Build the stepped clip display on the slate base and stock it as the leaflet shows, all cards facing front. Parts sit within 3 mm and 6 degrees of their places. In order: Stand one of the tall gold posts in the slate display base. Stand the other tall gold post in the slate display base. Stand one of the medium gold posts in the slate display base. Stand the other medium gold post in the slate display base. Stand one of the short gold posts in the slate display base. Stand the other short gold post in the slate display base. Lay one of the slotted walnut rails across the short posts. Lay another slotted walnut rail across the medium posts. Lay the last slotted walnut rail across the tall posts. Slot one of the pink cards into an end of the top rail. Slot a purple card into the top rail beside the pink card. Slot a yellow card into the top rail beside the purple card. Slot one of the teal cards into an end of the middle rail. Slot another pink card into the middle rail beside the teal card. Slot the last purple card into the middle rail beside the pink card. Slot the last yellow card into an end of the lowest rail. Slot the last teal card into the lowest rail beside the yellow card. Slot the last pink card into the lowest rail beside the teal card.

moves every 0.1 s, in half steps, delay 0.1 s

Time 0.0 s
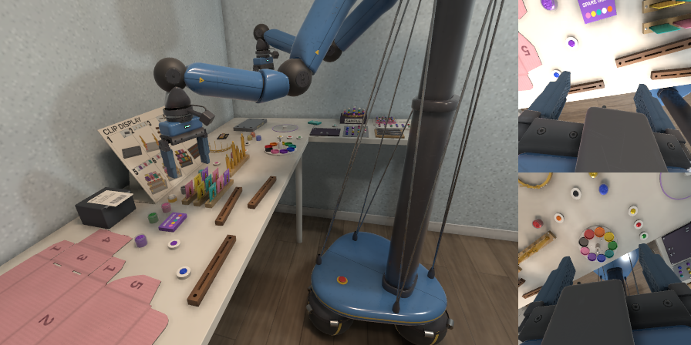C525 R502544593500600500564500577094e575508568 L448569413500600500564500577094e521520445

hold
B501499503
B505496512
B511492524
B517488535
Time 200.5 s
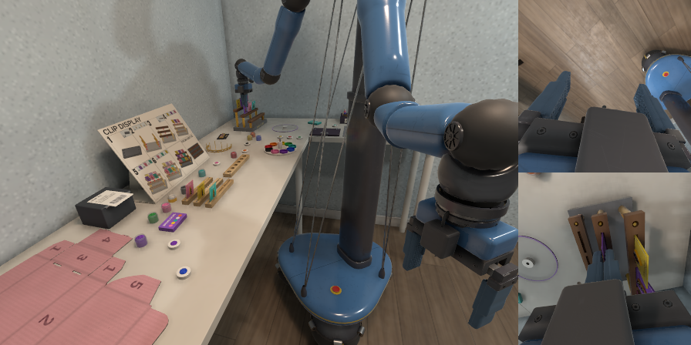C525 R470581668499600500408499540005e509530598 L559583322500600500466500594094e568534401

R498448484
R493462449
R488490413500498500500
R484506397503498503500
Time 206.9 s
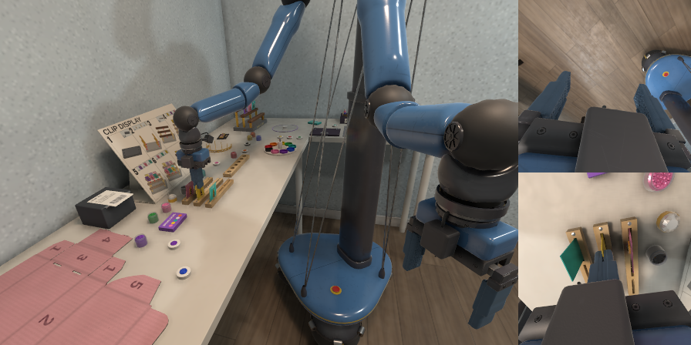C525 R440603452500600500405500531001e495527508 L559583322500600500466500594094e568534401

R503436507
R509428533
R513432561
R519444583
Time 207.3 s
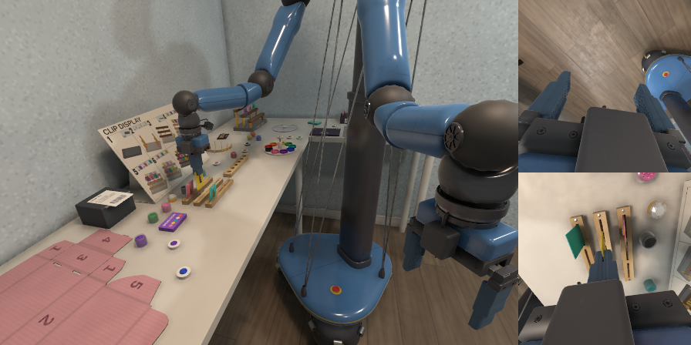C525 R441590457500600500405500531001e498530512 L559583322500600500466500594094e568534401

R522456595500502500500
R523466598
R521472599
R522480601499502503500
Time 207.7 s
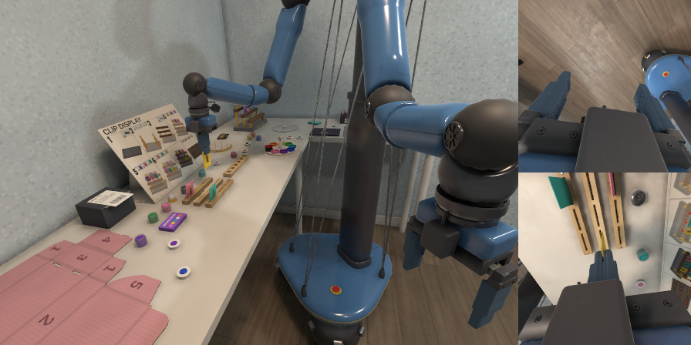C525 R446581478499600499405500532001e506539525 L559583322500600500466500594094e568534401

R522486601495502508500
R520492602496500512500
R521498603496500512500
R521500603498502507500
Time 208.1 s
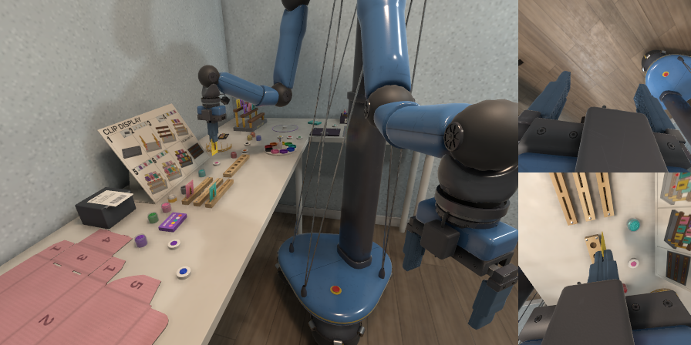C525 R450578500492600496406494533001e517546539 L559583322500600500466500594094e568534401

R523500603
R523500603504502500500
R523502603
R523502605504500500500
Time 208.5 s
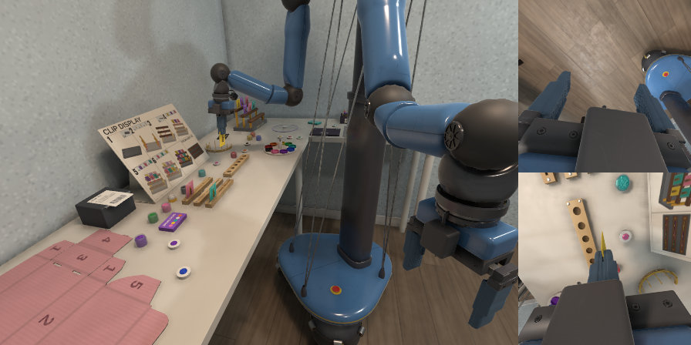C525 R455578522490599496406492534001e530548548 L559583322500600500466500594094e568534401

R523500605505502502500
R521500605505502502500
R521500603506502500500
R521500603
